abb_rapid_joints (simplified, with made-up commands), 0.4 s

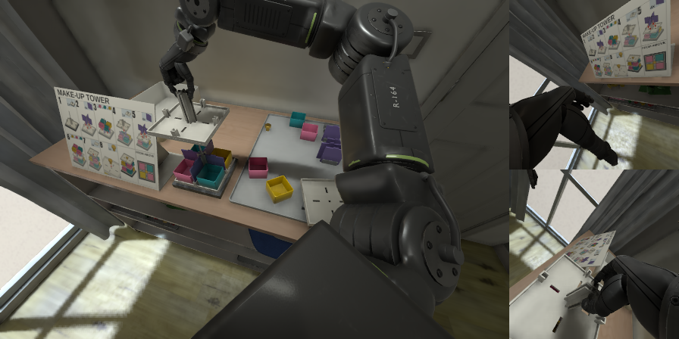R joints 124 46 -106 90 109 -62 7, 571 -169 325, 0 0 -100, 81 59 0, 16, tips 12 20 104, 12 58 105, 5 38 52, -9 36 47, -18 35 43. L joints -24 127 29 119 88 -50 57, 504 264 248, 0 0 -100, -100 0 0, 81, tips 13 10 103, 18 -89 104, 3 -90 105, -11 -90 102, -24 -88 86. Torso joints 700. Base. Head -38 49. Camera 116 -48 528, 52 -40 -76, -61 -79 0
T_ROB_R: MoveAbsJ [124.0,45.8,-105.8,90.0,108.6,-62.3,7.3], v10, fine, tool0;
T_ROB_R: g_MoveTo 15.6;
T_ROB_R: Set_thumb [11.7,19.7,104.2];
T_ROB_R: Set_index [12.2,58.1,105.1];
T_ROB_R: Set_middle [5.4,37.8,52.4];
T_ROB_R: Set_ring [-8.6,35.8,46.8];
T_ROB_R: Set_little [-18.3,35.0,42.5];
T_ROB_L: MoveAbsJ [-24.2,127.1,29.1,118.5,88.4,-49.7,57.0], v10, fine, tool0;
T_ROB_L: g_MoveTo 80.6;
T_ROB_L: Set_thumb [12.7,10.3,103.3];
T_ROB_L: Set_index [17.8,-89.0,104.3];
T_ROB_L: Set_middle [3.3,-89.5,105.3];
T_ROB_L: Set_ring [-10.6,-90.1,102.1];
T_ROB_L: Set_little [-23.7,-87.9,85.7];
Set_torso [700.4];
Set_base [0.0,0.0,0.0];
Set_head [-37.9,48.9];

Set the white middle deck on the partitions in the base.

T_ROB_R: MoveAbsJ [123.3,46.0,-106.1,90.8,108.0,-61.5,8.6], v20, fine, tool0;
T_ROB_R: g_MoveTo 0.5;
T_ROB_R: Set_thumb [12.7,34.6,100.3];
T_ROB_R: Set_index [14.7,43.9,101.3];
T_ROB_R: Set_middle [5.4,37.8,52.3];
T_ROB_R: Set_ring [-9.0,35.2,47.4];
T_ROB_R: Set_little [-17.9,35.0,42.5];
T_ROB_L: MoveAbsJ [-24.2,127.1,29.1,118.6,88.3,-49.7,57.0], v10, fine, tool0;
Set_head [-37.8,48.9];
